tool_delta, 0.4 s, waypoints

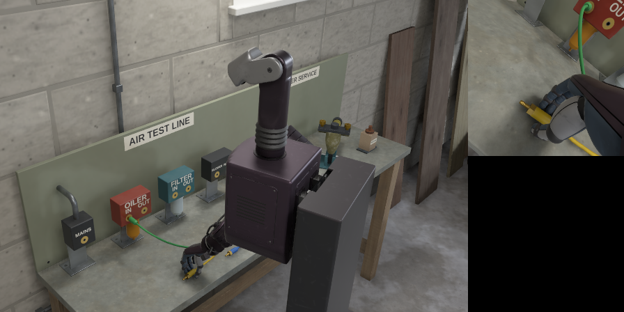R -96 1083 1209, -9 99 -12, -80 0 60, 24, tips 13 21 105, 18 58 106, 3 58 104, -11 58 102, -24 60 92. Base. Camera 1096, 2 48 88, 100 -3 0

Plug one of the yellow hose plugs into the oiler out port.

R500499501501500500486t500508500i500490500m500495500r500491500l501490500 B500500500
